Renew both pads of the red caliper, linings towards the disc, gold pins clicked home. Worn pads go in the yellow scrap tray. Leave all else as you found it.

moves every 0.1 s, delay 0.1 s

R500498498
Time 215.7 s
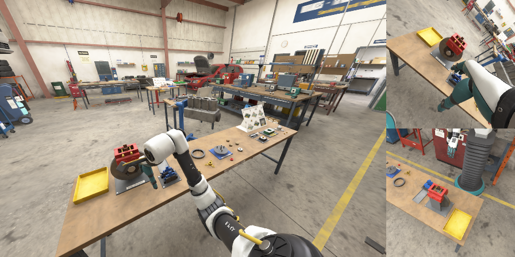C527 R453606348500600500435500576096t515488623i521606624m504606625r487607622l472604602e517619317 E459526

B502502500
B508507499
R498499499 B515515498
B523523497
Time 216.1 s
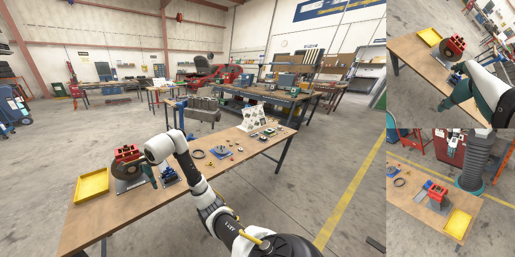C527 R453605348499600500435500576096t515488623i521606624m504606625r487607622l472604602e515619317 E459526

B530529497
B537535496
B541539496
B545543495
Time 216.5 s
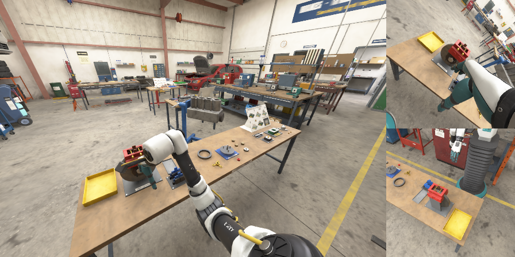C527 R452606347499600500435500576096t515488623i521606624m504606625r487607622l472604602e515619317 E459526

B547545495
B547545495
B547545495
B544543495
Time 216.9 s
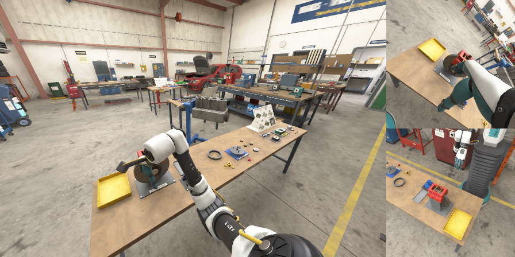C527 R453606348500600500435500576096t515488623i521606624m504606625r487607622l472604602e517619317 E459526

B541540496
B536535496
B531529497
B524523497
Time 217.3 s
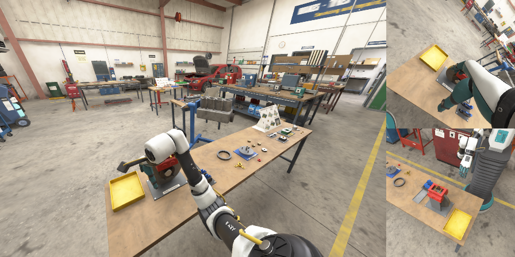C527 R454606348500600500435500576096t515488623i521606624m504606625r487607622l472604602e521618317 E459526

B516516498
B508508499
hold
hold
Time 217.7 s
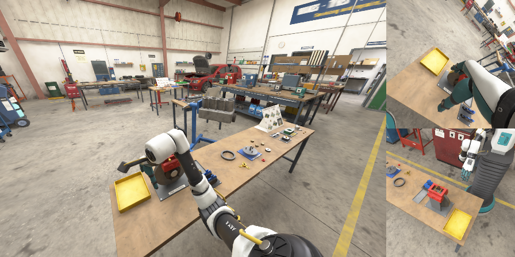C527 R454606347500600500435500576096t515488623i521606624m504606625r487607622l472604602e520618317 E459526

hold
hold
hold
hold
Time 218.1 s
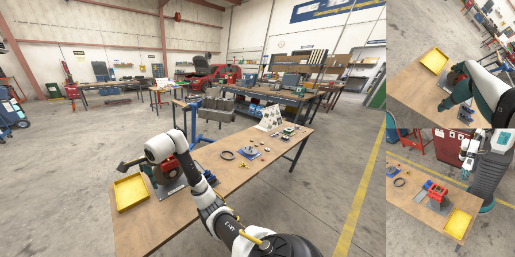C527 R453606348499600500435500576096t515488623i521606624m504606625r487607622l472604602e517619317 E459526

hold
hold
hold
E503510
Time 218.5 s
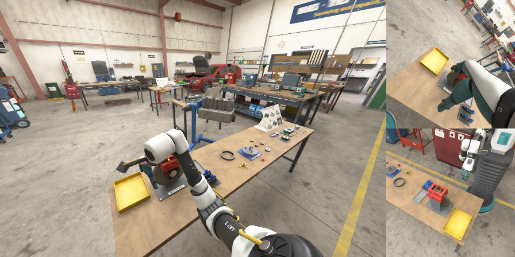C527 R453606348500600500435500576096t515488623i521606624m504606625r487607622l472604602e517619317 E459526

E510533
E518558
E522570
E519559
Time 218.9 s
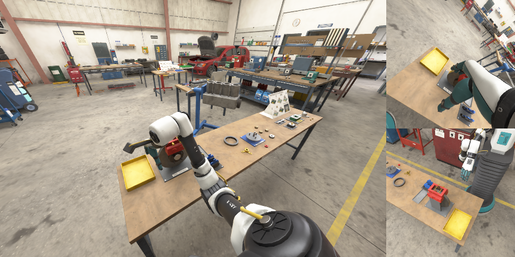C533 R457604350500600500437500578096t515488623i521606624m504606625r487607622l472604602e520616317 E461533

hold
hold
hold
hold
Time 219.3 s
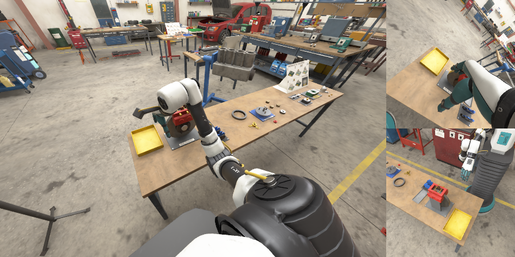C545 R465599354500600500442500582096t515488623i521606624m504606625r487607622l472604602e525612318 E465544

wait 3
Rm500499500
Ri498500500m500485500r500492501l500499501
Ri496500500m500453485r500462496l502480507
Ri495500500m501445465r502437471l505448498
Rm502457453r502446450l507437471
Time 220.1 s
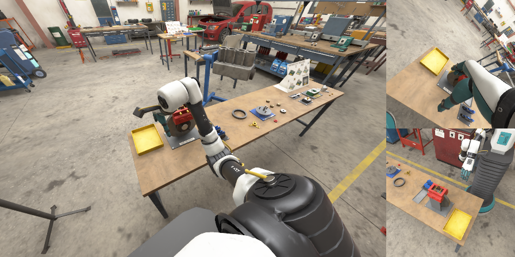C545 R465599354500600500443500582096t515488623i520606624m504597625r487602622l472603603e526612318 E465544

Ri498500500m502481464r502472451l505458452
Rr501495472
Rm501499494l501500484
Rm500500498r500501497l501500498
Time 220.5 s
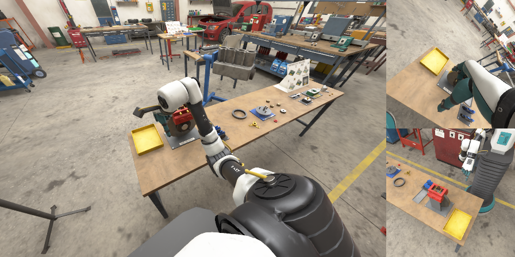C545 R465599354500600500443500582071t515488623i516605624m506544576r490540569l478538565e526612318 E465544

R499498499499501502500t500511501i499489501r500500498l500500497
R499499501496502505500
R501499504491504511500t500514501i500486501
R504500508486506517500t500512500i500487500
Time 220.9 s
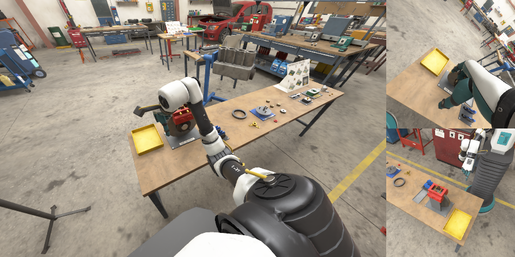C545 R464599354497600498443500582059t515496624i515596625m506544575r490540566l478539560e527612318 E465544

R507499509481508522500t500513500i500487500
R510498510479509524500t500513500i500488500
R511497509478510525500t500512500i500488500
R511497508478510525500t500510500i500488500
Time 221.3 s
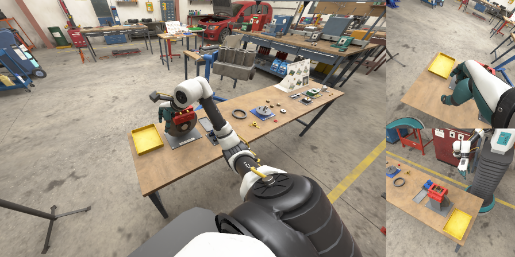C545 R466599357470592477451506587036t515511624i515581625m506544575r490540566l478539559e544607321 E465544

R511497508477510526500t500509500i500489500
R511498508477511526500t500509500i500495500
R512499507478511525500t500501500i500499500
R512500507478512525500t501509498i502488497m500500499r500500499l501500499
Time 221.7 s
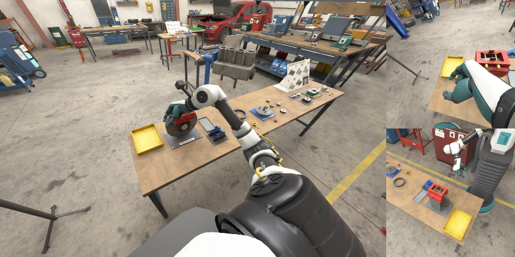C545 R469598360441570460459516590020t515521624i515569625m506543574r490540566l478539559e564603317 E465544

R512499506478512524500t500503500i500498500m500501500r500500501l501500500
R512499506478513524500t501513497i501488497m500500499r500500499l501500499
R512499505478514524500t500499501i499504501m500500501r500500501l500500501
R512499505478514524500t499498501
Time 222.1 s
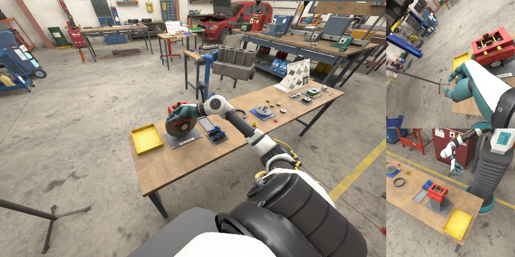C545 R473596363414528457466532588009t516529624i516563625m506544574r490540566l479539559e576601310 E465544

R511498504478514523500
R510497503477514523500
R510497502477514523500t500499500
R510497503478514522500
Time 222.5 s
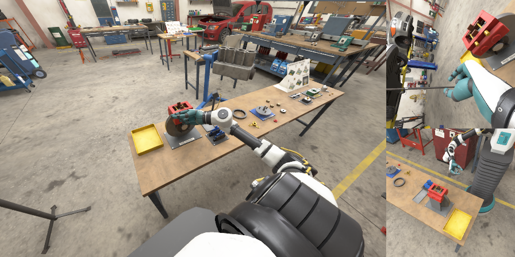C545 R478594366405488473470549582012t515528625i516565625m506544575r490540566l478539560e583603301 E465544

R510498503480513519500
R508499502483511515500
R505500501489507510500
R501500500495503505500
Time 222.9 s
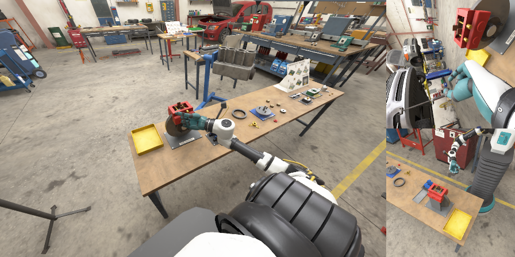C545 R482593368408461494469561573012t515527625i516565625m506544575r490540566l478539560e585606293 E465544

hold
hold
hold
hold
R497497499
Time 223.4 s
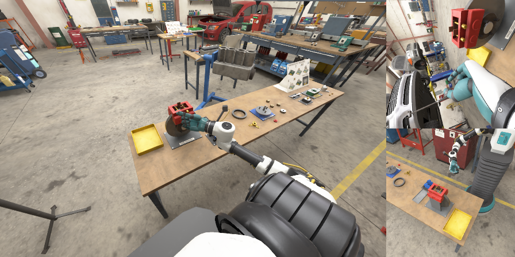C545 R483593369411454501468564570012t515527625i516565625m506544575r490540566l478539560e585608291 E465544

R496496499
hold
hold
hold
